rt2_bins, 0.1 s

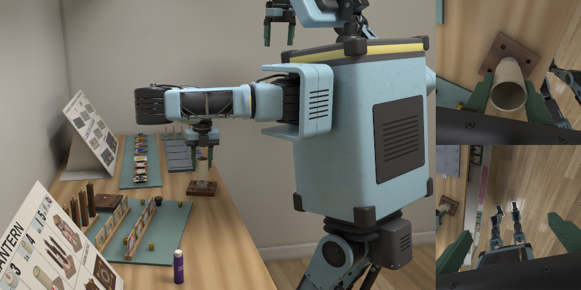R 418 -114 491, 0 0 -100, 0 -100 0, 110. L 384 259 98, 0 0 -100, -43 -90 -1, 43. Base. Camera -634 963 578, 76 -57 -31, -60 -80 1

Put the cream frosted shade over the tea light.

0 128 128 128 128 128 128 0 128 128 127 128 128 128 178 128 128 128
